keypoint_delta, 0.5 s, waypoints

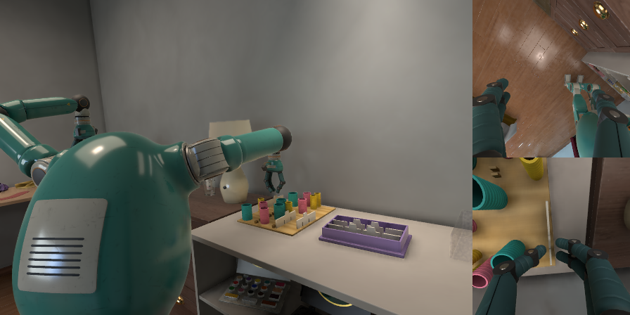R 163 323 1298, -3 100 4, -70 -5 71, 14, tips 0 -17 146, 12 15 146, -12 15 146. L -641 104 1173, 0 100 0, 99 0 -17, 126, tips 0 75 145, 12 -74 147, -12 -74 147. Base. Camera 404, -1 12 99, 100 7 0

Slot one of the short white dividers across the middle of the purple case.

R500528498491499509509501491t500508500i500494501m500494501 L500501500 B500500500
